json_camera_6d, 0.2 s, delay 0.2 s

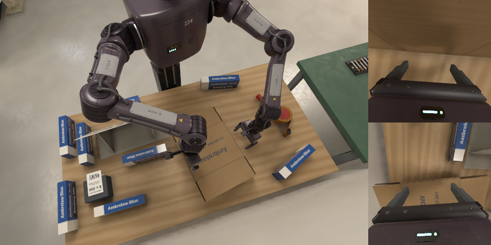R 14 157 819, -7 42 90, -44 -83 35, 110. L 330 92 1056, -23 48 85, -44 -83 36, 110. Base. Camera 1069, -3 -38 -92
{"right": {"position": [0.014, 0.157, 0.819], "rotation": [-0.895, 0.372, -0.246, -0.440, -0.826, 0.352], "gripper": 0.110}, "left": {"position": [0.330, 0.092, 1.056], "rotation": [-0.871, 0.288, -0.398, -0.436, -0.827, 0.357], "gripper": 0.110}, "base": [0.000, 0.000, 0.000]}

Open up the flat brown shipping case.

{"right": {"position": [-0.011, 0.169, 0.816], "rotation": [-0.874, 0.453, -0.176, -0.484, -0.777, 0.403], "gripper": 0.070}, "left": {"position": [0.343, 0.072, 1.025], "rotation": [-0.873, 0.272, -0.404, -0.427, -0.826, 0.367], "gripper": 0.070}, "base": [0.000, 0.000, 0.000]}
